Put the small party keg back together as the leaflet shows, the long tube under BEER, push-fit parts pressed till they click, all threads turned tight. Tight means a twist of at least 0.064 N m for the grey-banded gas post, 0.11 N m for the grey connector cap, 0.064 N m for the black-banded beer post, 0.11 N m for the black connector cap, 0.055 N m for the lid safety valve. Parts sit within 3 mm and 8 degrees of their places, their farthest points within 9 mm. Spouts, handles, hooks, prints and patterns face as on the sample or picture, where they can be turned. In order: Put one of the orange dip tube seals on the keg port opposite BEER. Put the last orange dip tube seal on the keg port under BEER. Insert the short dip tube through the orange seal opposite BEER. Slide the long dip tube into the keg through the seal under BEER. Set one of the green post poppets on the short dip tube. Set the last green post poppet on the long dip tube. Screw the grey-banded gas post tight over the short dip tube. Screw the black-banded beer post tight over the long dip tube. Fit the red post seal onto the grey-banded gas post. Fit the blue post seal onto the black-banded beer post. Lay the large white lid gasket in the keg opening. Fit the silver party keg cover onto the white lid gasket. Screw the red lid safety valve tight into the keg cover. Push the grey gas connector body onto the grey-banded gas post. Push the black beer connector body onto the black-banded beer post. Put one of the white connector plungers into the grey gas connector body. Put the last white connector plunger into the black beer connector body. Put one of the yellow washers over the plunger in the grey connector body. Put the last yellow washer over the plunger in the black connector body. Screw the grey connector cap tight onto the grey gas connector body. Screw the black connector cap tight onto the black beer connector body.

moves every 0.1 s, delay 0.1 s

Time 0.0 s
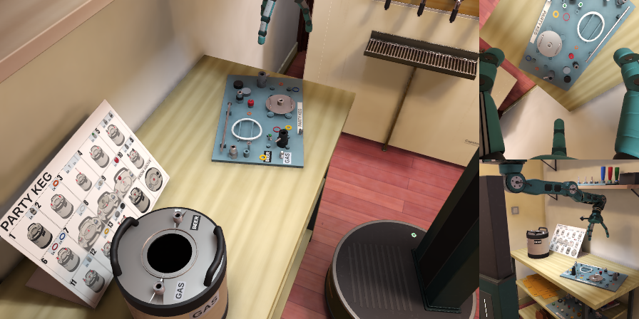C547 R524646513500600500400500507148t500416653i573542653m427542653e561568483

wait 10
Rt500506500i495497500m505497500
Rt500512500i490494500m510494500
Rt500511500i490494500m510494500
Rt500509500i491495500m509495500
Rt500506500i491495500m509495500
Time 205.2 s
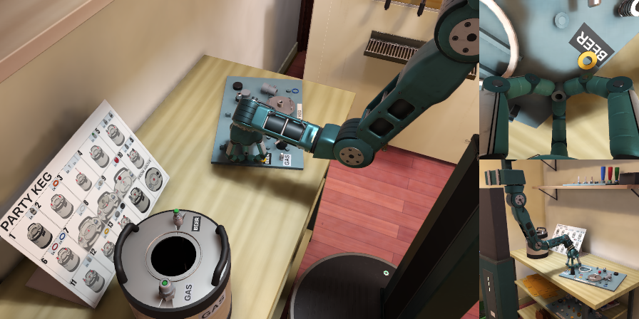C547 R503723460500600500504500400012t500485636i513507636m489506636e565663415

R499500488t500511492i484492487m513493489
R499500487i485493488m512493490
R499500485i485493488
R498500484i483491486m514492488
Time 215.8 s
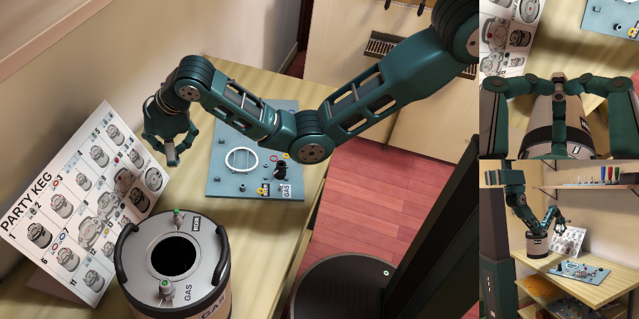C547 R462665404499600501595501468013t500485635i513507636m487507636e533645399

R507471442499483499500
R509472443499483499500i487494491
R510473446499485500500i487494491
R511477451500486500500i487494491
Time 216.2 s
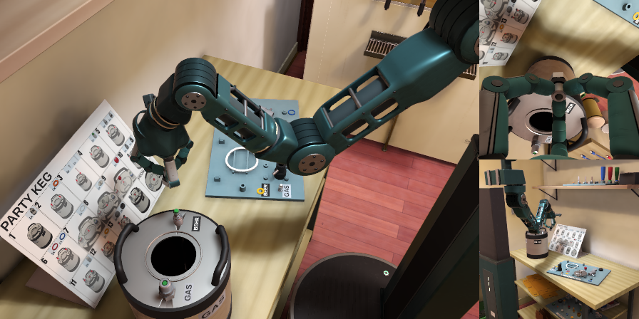C547 R466653380500600501600500491013t500485635i513507636m487507636e530640388

R510487463500489500500i487494491
R508497475500492500500i487494491
R505502488i487494491
R502501496499499499500t500505497i491497494m507495495
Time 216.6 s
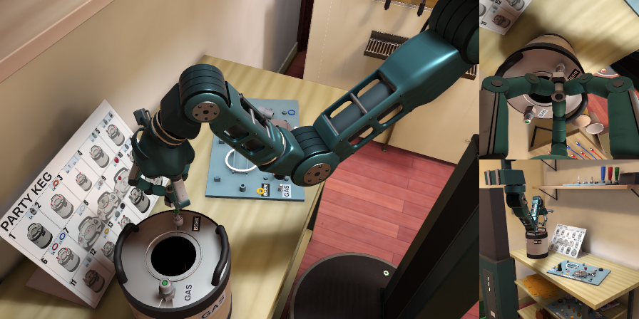C547 R470649366499600501600501506013t500485635i513507636m487507636e531639382

Ri491497494
Ri491497494
R500502501i491497494
R500510502i491497494
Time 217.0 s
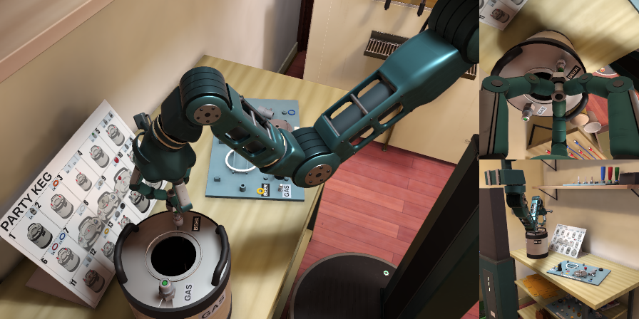C547 R470649366500600500600500506013t500485635i513507636m487507636e531639382

R501520504i491497494
R501525503i491497494
R501525502i491497494
R500521500500500501500i491497494
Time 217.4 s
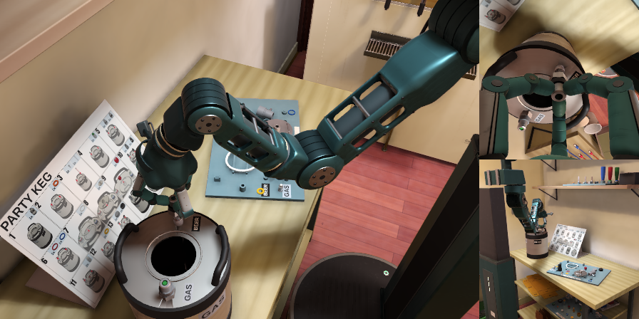C547 R470657367500600500600500505013t500485635i513507636m487507636e535643384

R500516500i490497493
R501510500i490497493m508495495
Rt500507496i489496493m509495495
Rt500508495i488495493m510494494
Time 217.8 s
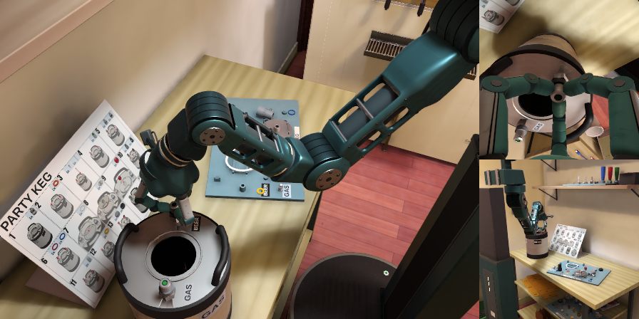C547 R470660367498600500600502505014t500484635i513507634m487507634e536645385

Rt500509495i487495493
R501508499501503499500t500508496i488495494m510494495
R501508499501519499500i488496494m509494496
R501508499500537498500t500507496i489496494m508495496
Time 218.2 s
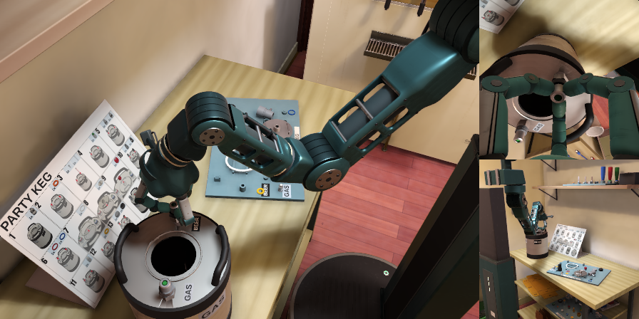C547 R470661367498600500600502502014t500484635i513507634m487507634e536644383

R500508498500547498500i490496494m508495496
R500508498500550499500i490497495
R498502499501550500500t500506497i490497495m508495495
R498499499501547501500i490497495m508495495
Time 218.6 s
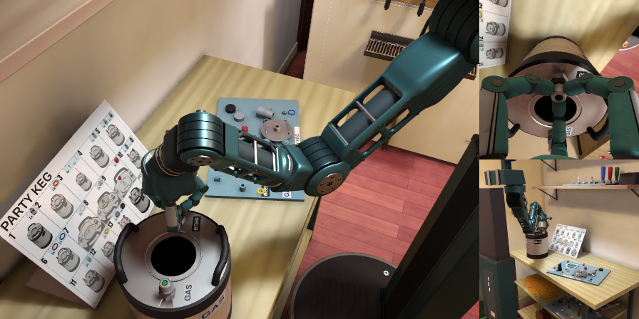C547 R470663366500600500581500441013t500485635i513507635m487507636e534640378

R498499500501531500500i490497495
Ri490497494
R499500500500502500500i490497494
Ri490497494
